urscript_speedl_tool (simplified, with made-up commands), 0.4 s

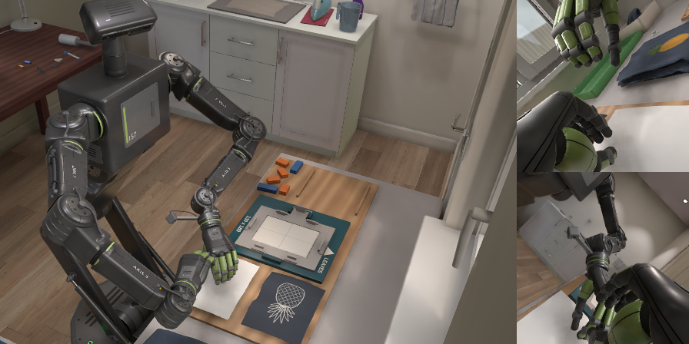R -107 1041 999, 22 79 57, 4 -59 81, 34, tips 15 22 124, 21 71 125, 4 71 125, -12 72 122, -27 74 109. L -58 1125 1069, 16 91 -39, -32 42 85, 12, tips 16 -34 124, 21 -60 125, 4 -60 125, -12 -61 122, -27 -63 109. Base. Camera 1181, 3 58 81, 100 -5 0

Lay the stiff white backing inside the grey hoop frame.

right: speedl(in_tool([0.001, -0.106, 0.125, 0.11, -0.06, 0.62]), a=5)
right: rq_move(165)
right: set_thumb([0.000, 0.000, 0.000])
right: set_index([0.000, 0.000, 0.000])
right: set_middle([0.000, 0.000, 0.000])
right: set_ring([0.000, 0.000, 0.000])
right: set_little([0.000, 0.000, 0.000])
left: speedl(in_tool([0.000, 0.000, 0.000, 0.00, 0.00, 0.00]), a=5)
left: rq_move(224)
left: set_thumb([0.000, 0.000, 0.000])
left: set_index([0.000, 0.000, 0.000])
left: set_middle([0.000, 0.000, 0.000])
left: set_ring([0.000, 0.000, 0.000])
left: set_little([0.000, 0.000, 0.000])
set_base([0.000, 0.000, 0.000])
